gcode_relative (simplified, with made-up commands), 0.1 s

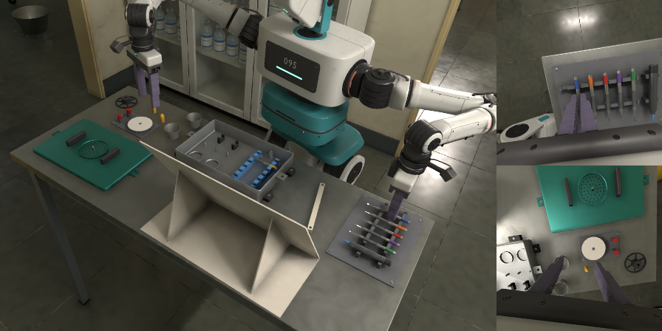R 456 -294 985, 0 0 -100, -12 -99 0, 70. L 218 454 882, -1 0 -100, 98 19 0, 6. Base. Camera 1078 686 1714, -56 -50 -66, -70 72 5

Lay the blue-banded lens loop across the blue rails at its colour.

T2 G91 G1 X2.4 Y-5.8 Z14.9 A0.0 B0.0 C0.0 S0.4
